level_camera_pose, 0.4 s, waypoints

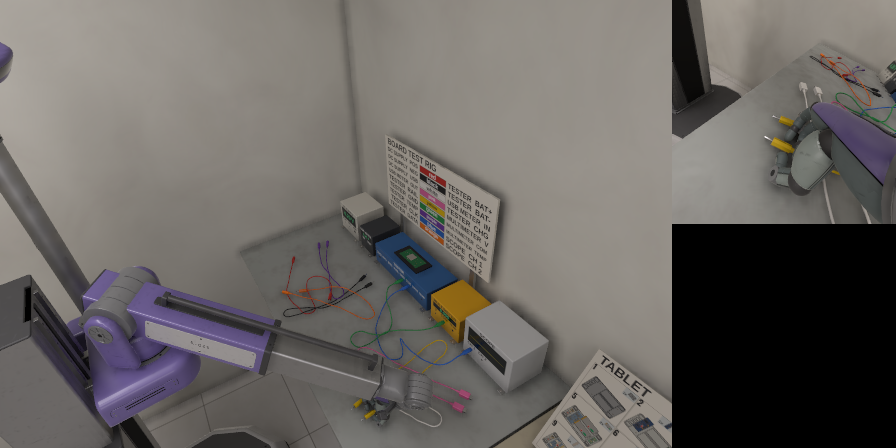R -32 1102 645, -25 96 -15, -53 0 85, 5, tips 17 30 104, 18 65 104, 6 36 87, -8 32 78, -19 33 70. Base. Camera 1098, -7 57 82, 99 12 0
R492775411475596485447500585005t500500500i500500500m500500500r500500500l500500500 B500500500

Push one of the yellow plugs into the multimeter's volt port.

R492775411475596485447500585000t500505500i501493499l501500500
